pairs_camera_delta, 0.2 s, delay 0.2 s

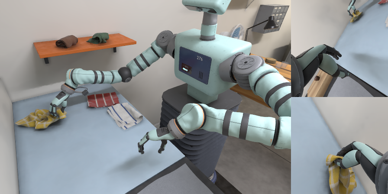R -417 85 842, -20 86 46, -59 27 -76, 0, tips 14 36 102, 18 48 104, 3 47 104. L 21 184 610, -21 83 51, 98 13 18, 50, tips 12 -8 104, 18 -71 106, 3 -71 105. Base. Camera 1414, 3 -84 -53

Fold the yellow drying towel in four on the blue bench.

R: position x=+42 y=-14 z=-44 rotation rx=-3.8 ry=+1.3 rz=-0.3 thumb thumb_x=+1 thumb_y=+6 thumb_z=-2 index index_x=+0 index_y=-6 index_z=-2 middle middle_x=+0 middle_y=-2 middle_z=-1 | L: position x=+0 y=+0 z=+0 grip=+1 thumb thumb_x=+0 thumb_y=+0 thumb_z=+0 index index_x=+0 index_y=+0 index_z=+0 middle middle_x=+0 middle_y=+1 middle_z=+0 | base forward=+0 left=+0 turn_left=+0.0
